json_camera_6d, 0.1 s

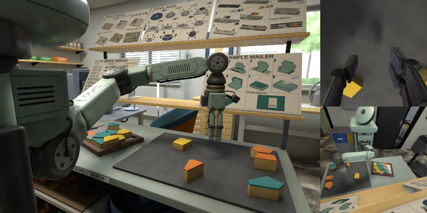R 190 95 660, -2 98 18, -2 18 -98, 51. Base. Camera 310, 1 -98 -18
{"arm": {"position": [0.190, 0.095, 0.660], "rotation": [1.000, 0.020, -0.020, -0.023, 0.177, -0.984], "gripper": 0.051}, "base": [0.000, 0.000, 0.000]}

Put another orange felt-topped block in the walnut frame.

{"arm": {"position": [0.239, 0.100, 0.636], "rotation": [0.989, 0.042, -0.139, -0.144, 0.174, -0.974], "gripper": 0.051}, "base": [0.000, 0.000, 0.000]}
